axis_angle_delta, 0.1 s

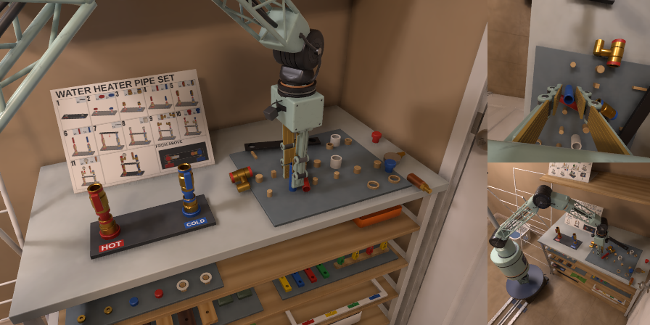R 895 -289 62, 0 0 -100, 71 71 -1, 37. Base. Camera 137 -496 623, 75 35 -55, 40 -92 -4

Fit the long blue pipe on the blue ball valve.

position: 0.0 0.0 -0.3; rotation: -0.33 -0.94 0.03 0.2
base: 0.0 0.0 0.0
